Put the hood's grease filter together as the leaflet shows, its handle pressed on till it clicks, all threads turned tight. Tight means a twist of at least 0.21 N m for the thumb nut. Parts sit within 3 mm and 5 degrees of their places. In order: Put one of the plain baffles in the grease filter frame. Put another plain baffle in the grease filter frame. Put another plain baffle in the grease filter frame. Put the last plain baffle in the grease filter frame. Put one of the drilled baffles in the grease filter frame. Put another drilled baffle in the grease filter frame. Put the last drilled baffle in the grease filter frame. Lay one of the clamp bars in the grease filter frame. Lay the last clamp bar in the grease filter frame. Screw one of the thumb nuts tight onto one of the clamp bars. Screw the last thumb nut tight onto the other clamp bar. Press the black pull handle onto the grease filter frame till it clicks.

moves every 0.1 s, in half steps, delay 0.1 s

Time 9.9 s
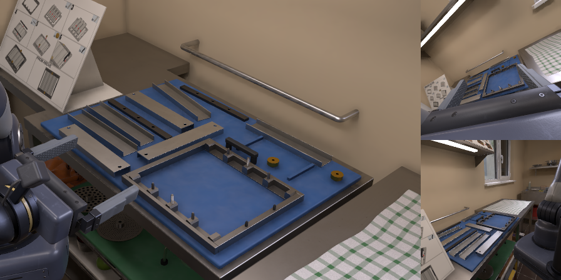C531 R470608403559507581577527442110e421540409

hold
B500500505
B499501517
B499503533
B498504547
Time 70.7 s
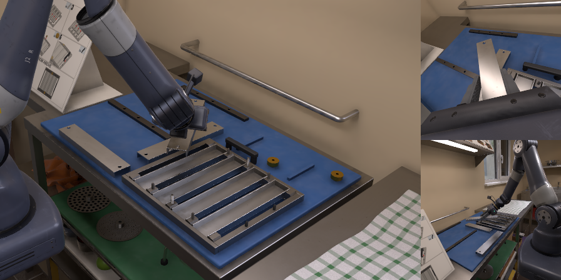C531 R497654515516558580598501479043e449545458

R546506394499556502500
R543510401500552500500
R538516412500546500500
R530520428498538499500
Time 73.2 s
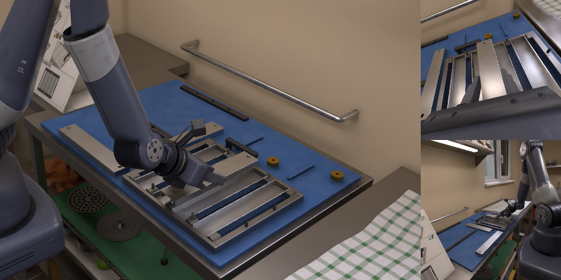C531 R511663480560559555567501426043e454548448

R498510499
R498510499
R498510499
R500510500
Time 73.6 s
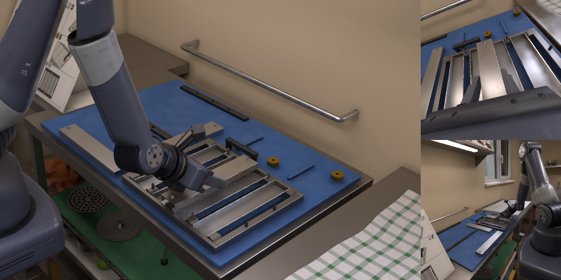C531 R511666480560558555567501426043e457549447

R500510500
R500508500
hold
R498500499500500500510
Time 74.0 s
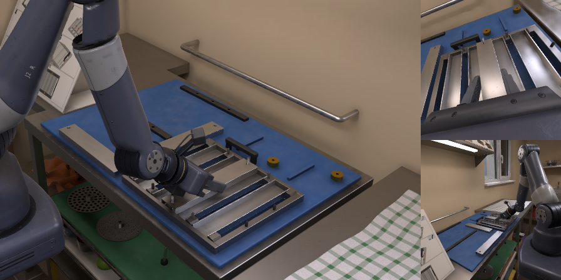C531 R511668480560559555567501426043e459551448

R498500499500500500509
hold
hold
hold
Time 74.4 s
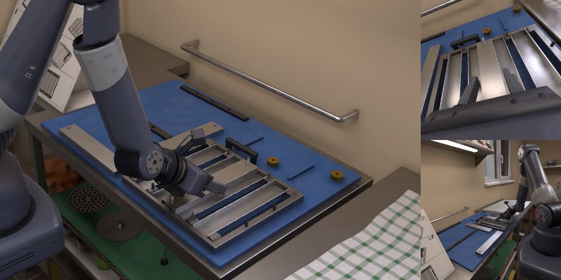C531 R511668480560559555567501426052e459551447

hold
R497474501
R491448505500496500500
R466442519498480499500
R440452533498462499510
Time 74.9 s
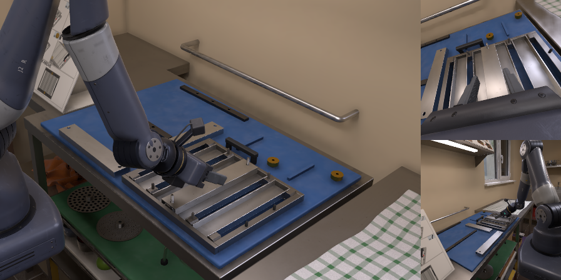C531 R510661481558559557570500428052e453547448

R419468545499446502500
R404482552499438502500
R399492554499436502500
R397496553499434502500
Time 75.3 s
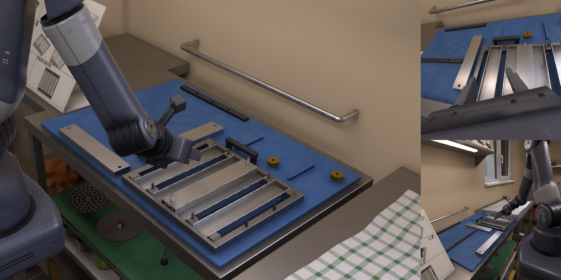C531 R492655491532560574592500460062e443542447

R395498552500434500500
R396500550500434500500
R397502548499434502500
R398502547497434501500
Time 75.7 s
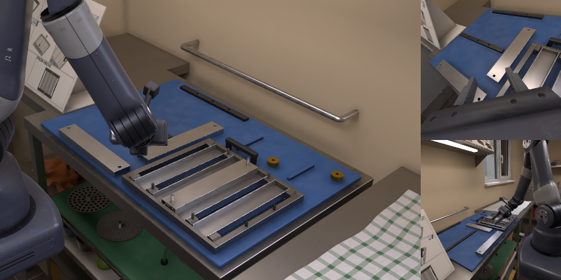C531 R470655502494560579600500507062e442541451

R402504544500438500500
R409508538500442500500
R420514533500448500500
R434518526500456500500
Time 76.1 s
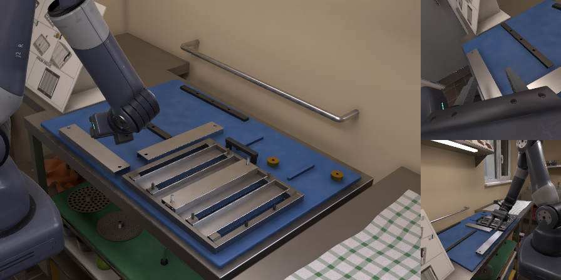C531 R449657510461562568587500550062e442542459

R451526519500468500500
R467528513500480500500
R484518506502490501500
hold
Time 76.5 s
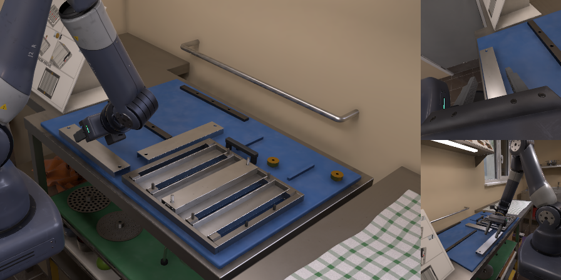C531 R440662514447562559574500567062e447546468

R501500498500500500500
hold
hold
R500512500
R501524498
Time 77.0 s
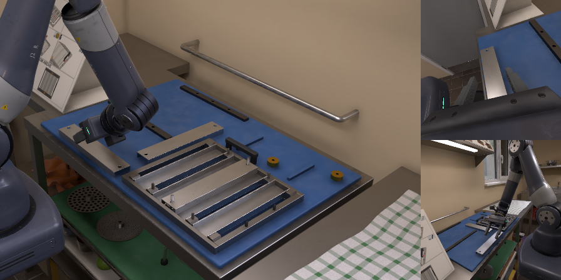C531 R440662514447562559574500567062e447546468

R501530498
R500528500
R500522500
R501514498
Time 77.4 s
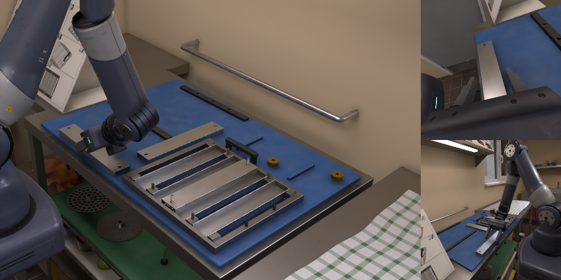C531 R440669514447561559574500567062e453550470

R499508497
hold
hold
R500498500500498500469
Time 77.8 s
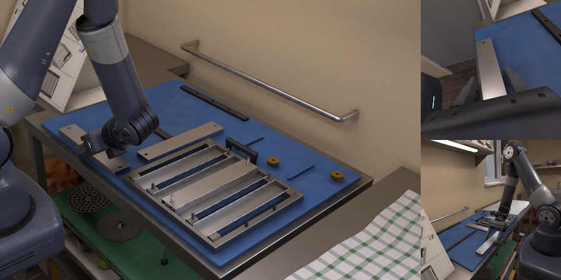C531 R440670514447562559574500567062e455552471

hold
R500500500500500500500
hold
hold
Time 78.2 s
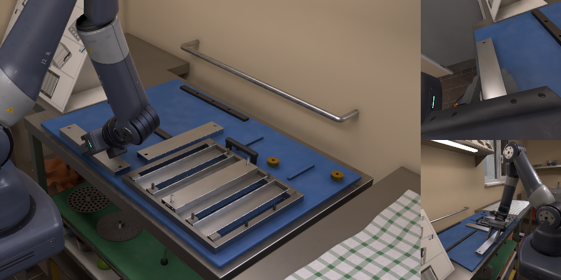C531 R440670514447562558574500567044e455552471

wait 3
R501474498
R507446495500506500500
R532434480500520500500
R563436466500534500500
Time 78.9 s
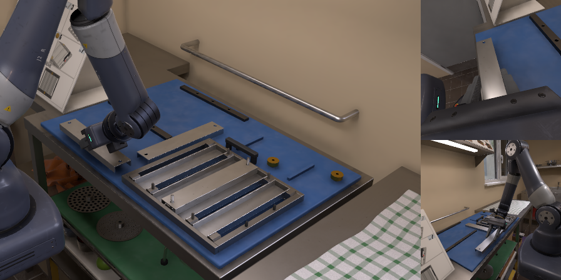C531 R441665514448562559575500566043e450548468

R591454453502550501500
R610472446500560500500
R618488439500564500500
R619496437500566500500
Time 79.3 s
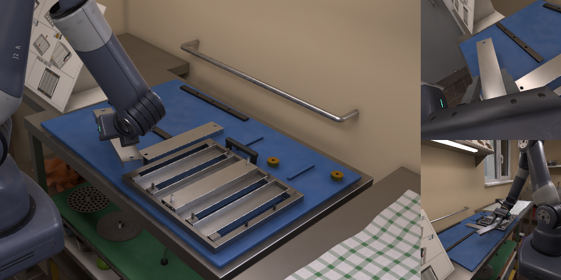C531 R459655505471562573593500537043e442542455

R620500435500566500500
R622500434498566499500
R622500430498568499500
R619502431500566500500
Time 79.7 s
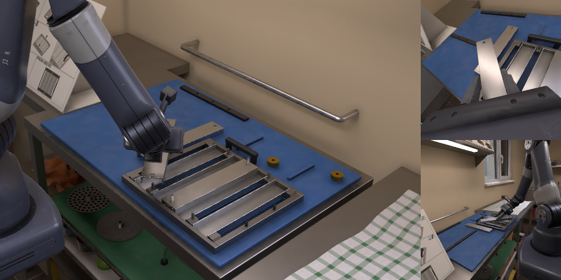C531 R488654489514562577598500482043e444542445

R614506433500564500500
R610510433500562500500
R592518442498552499500
R574528451498544499500
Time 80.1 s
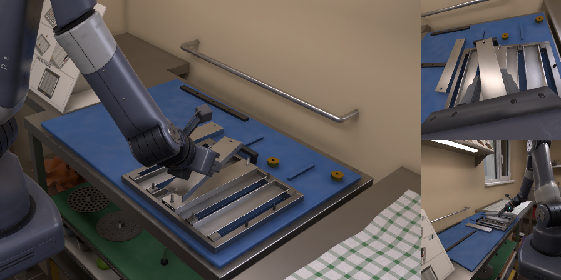C531 R510655476543562566583501445043e447544442

R551536467498530499500
R529538481500518500500
R512526493500508500500
hold
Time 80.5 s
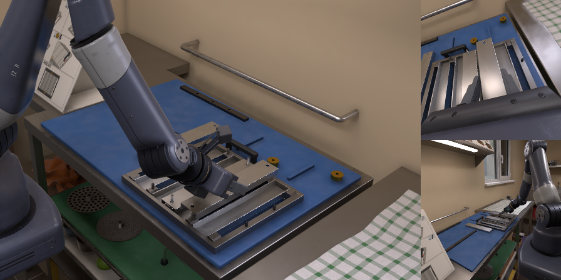C531 R522663468558562554568501426043e456549441

R500500500
hold
hold
R497502501
R498504504
